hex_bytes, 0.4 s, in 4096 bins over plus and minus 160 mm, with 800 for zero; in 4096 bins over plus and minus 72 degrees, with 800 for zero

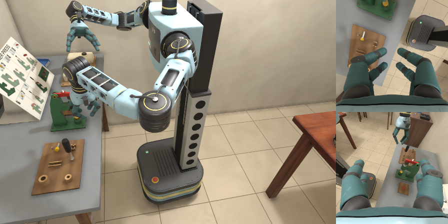R -376 472 981, 33 46 -82, -89 -15 -44, 112, tips 19 -66 131, 19 66 131, -19 66 131, -19 -66 131. L -301 597 663, -11 98 16, 86 1 52, 20, tips 18 18 130, 19 -18 129, -19 -18 130, -19 17 130. Base. Camera 1574, 3 66 75, 100 -4 0

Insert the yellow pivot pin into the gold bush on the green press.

7FA7FF7F78008008000008008008008008008008008008008008008008D5586A8D7E27498F7C4B80087282C80076283A80076283A8008A783A800800800
